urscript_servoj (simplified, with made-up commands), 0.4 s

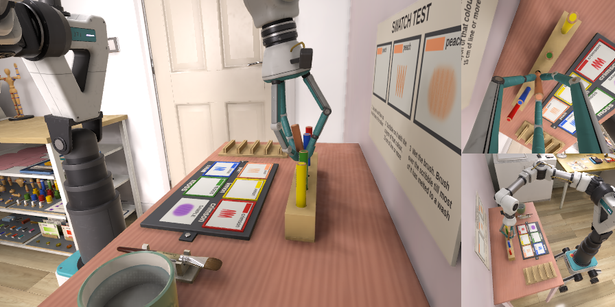R joints 106 33 -103 77 -87 76 42, 687 -117 852, 17 3 -99, -99 -2 -17, 9, tips 0 -11 199, 9 5 199, -9 7 199. Torso joints 249. Camera 732 -633 1024, -33 89 -31, 95 32 -7
servoj([1.8559, 0.5747, -1.7949, 1.3403, -1.5165, 1.3226, 0.7368])
rq_move(242)
set_thumb([0.000, -0.011, 0.199])
set_index([0.009, 0.005, 0.199])
set_middle([-0.009, 0.007, 0.199])
set_torso([0.249])

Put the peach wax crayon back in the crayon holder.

servoj([1.8513, 0.5750, -1.7968, 1.3411, -1.5218, 1.3156, 0.7393])
rq_move(255)
set_thumb([0.000, 0.001, 0.195])
set_index([-0.008, -0.005, 0.192])
set_middle([0.010, -0.006, 0.189])
